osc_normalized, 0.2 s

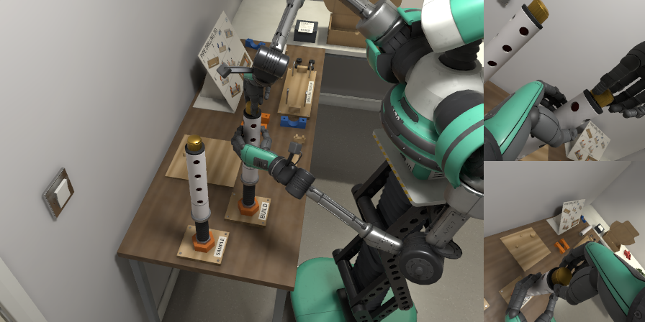R 428 -150 452, 1 0 -100, 3 -100 0, 29, tips 15 24 124, 21 68 125, 4 68 126, -12 62 122, -28 63 109. L 429 -147 369, -5 -100 2, -100 5 0, 42, tips 15 -15 125, 21 -71 125, 4 -72 125, -12 -72 121, -27 -69 109. Base. Camera 588 718 1114, -11 -70 -70, -99 14 1

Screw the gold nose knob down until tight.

[-0.007, -0.002, 0.003, -0.002, 0.000, 0.021, 0.37, -0.004, -0.053, 0.009, 0.001, 0.035, 0.006, -0.001, 0.032, 0.006, 0.000, 0.010, 0.000, 0.000, 0.007, 0.000, 0.000, 0.000, 0.000, 0.000, 0.000, 0.000, 0.43, 0.000, 0.000, 0.000, 0.000, 0.000, 0.000, 0.000, 0.000, 0.000, 0.000, 0.000, 0.000, 0.000, 0.000, 0.000, 0.000, 0.000, 0.000]
